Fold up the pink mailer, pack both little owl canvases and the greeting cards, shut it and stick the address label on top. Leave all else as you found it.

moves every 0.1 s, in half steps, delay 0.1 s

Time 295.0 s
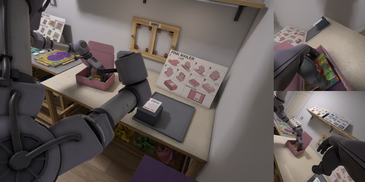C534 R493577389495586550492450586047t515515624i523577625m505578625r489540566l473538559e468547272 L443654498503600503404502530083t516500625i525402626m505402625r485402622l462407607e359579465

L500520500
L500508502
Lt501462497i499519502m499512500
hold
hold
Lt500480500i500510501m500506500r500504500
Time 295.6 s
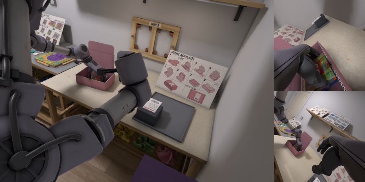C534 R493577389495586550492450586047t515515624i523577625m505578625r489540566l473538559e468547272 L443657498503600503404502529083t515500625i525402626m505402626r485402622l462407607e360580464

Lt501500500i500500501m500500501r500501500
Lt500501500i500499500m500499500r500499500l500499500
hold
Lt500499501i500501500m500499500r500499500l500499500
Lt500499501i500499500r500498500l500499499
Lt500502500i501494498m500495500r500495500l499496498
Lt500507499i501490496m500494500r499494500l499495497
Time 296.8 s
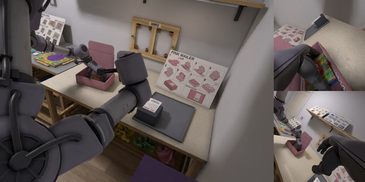C534 R493577389495586550492450586047t515515624i523577625m505578625r489540566l473538559e468547272 L443657498503600503404502529096t515512623i526395624m505395625r484395622l460398603e360580464

hold
Ll500501500
hold
Ll500501501
Ll500499500
hold
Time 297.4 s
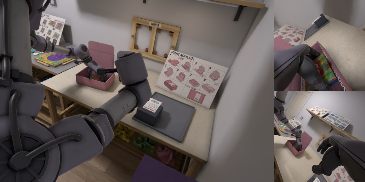C534 R493577389495586550492450586047t515515624i523577625m505578625r489540566l473538559e468547272 L443657498503600503404502529096t515511623i525399626m505395625r484394622l460398603e360580464

hold
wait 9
L500478498l500501500
L499452496t500504499i501493497m500496499r500497499l499497498
L495428493t500507497i501489495m500493497r499493497l499497498
L492412485t500510495i501487493m500490495r499491495l498490493
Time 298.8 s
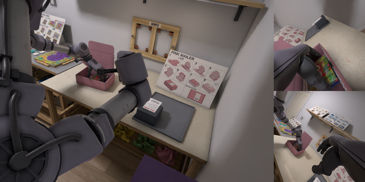C534 R493577389495586550492450586047t515515624i523577625m505578625r489540566l473538559e468547272 L443651498503600504404502529096t515514622i526397625m505393624r484393621l460398603e355578466

L490404470t500511495i502486492m500490493r499493495l497488491
L487406456497500496500t500512494m500489492r499493495
L490408450493504491500t500511492i501488491m500489492r499492494l498489491
L496406449492508485500t500510491i501488490m500489492r499490493l497489489
L502408450488510480500t500509492i502487489m500490491r499490491
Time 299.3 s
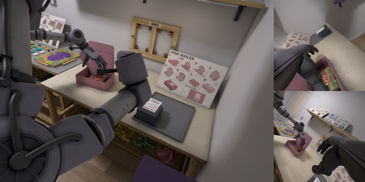C534 R493577389495586550492450586047t515515624i523577625m505578625r489540566l473538559e468547272 L441623486509600501406508532096t515533611i528376612m505374612r482378611l457383591e340568471

L502410450487510478500m500493493r499492493
L504408450487510478500r499493493l499496495
L504408450487510478500t500501499l499496495
L506410450487510478500
L506408450487510476500
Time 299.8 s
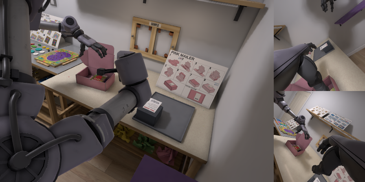C534 R493577389495586550492450586047t515515624i523577625m505578625r489540566l473538559e468547272 L443599472527595489412530538096t515537607i529368605m505367605r481367602l455375582e331557478

L506410452487510476500
L504414454487510478500
L505426460490508481500
L504440468492506483500
L504466482495504489500
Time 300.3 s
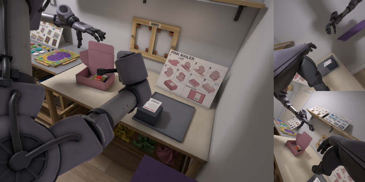C534 R493577389495586550492450586047t515515624i523577625m505578625r489540566l473538559e468547272 L444578461543588478423548541096t515537607i529368605m505367605r481367601l455375582e327547484

hold
hold
L500500502
hold
hold
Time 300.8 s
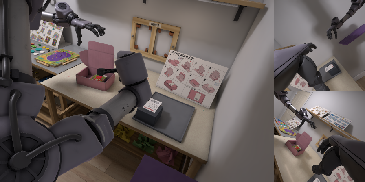C534 R493577389495586550492450586047t515515624i523577625m505578625r489540566l473538559e468547272 L445576460544587477424550541096t515537607i529368605m505367605r481367601l455375582e327547484

hold
B505501506
B512503517
B521505531
B529508544
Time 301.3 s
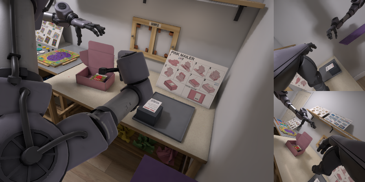C534 R495577396492586550488450586047t515515624i523577625m505578625r489540566l473538559e476547278 L444576465545587479422550538096t515537607i529368605m505367605r481367601l455375582e326547484

B535511554
B541513563
B546515571
B550516577
B551517579
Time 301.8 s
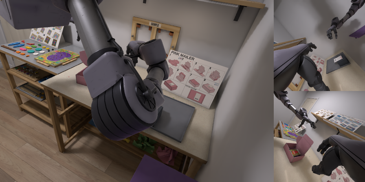C534 R502577431483586547471450581047t515515624i523577625m505578625r489540566l473538559e511547316 L438576488549586488416550521096t515537607i529368605m505367605r481367601l455375582e318547481

B552518581
B551517578
B547516573
B544515568
B539513561
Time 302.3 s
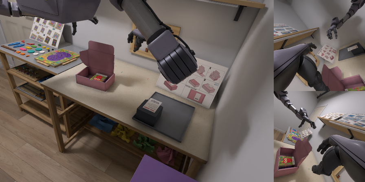C534 R499577483469586540447450569047t515515624i523577625m505578625r489540566l473538559e540547371 L421576518550586503414550495096t515537607i529368605m505367605r481367601l455375582e309547476

B533510551
B525507538
B517504525
B508502512
hold
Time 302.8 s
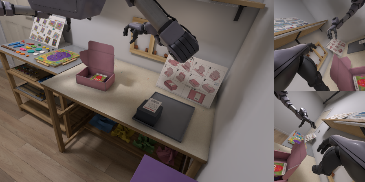C534 R493577504464586535439450561047t515515624i523577625m505578625r489540566l473538559e548547398 L411576529549587510415550484096t515537607i529368605m505367605r481367601l455375582e305547473

hold
hold
hold
hold
L491514511495500495500
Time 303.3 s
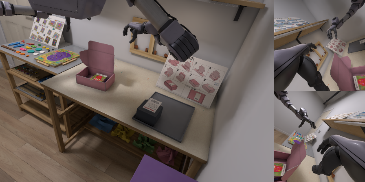C534 R493577503464586536439450562047t515515624i523577625m505578625r489540566l473538559e548547397 L411576529549587510415550484096t515537607i529368605m505367605r481367601l455375582e305547473

L481530522487500490500
L472546533480498485500
L463558542476498481500
L458564547474498479500
L458568549472498478500
